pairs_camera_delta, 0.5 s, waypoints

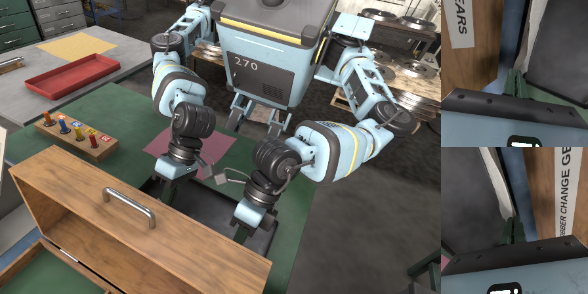R -125 133 578, -33 90 28, -40 13 -91, 2. L 32 210 524, -34 90 28, 39 -13 91, 2. Base. Camera 634, 11 -73 -68

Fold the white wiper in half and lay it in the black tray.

R: position x=+17 y=+5 z=+56 rotation rx=+0.1 ry=+0.2 rz=+0.5 grip=+1 | L: position x=+17 y=+4 z=+55 rotation rx=+0.0 ry=+0.0 rz=+0.1 grip=+1 | base forward=+0 left=+0 turn_left=+0.0
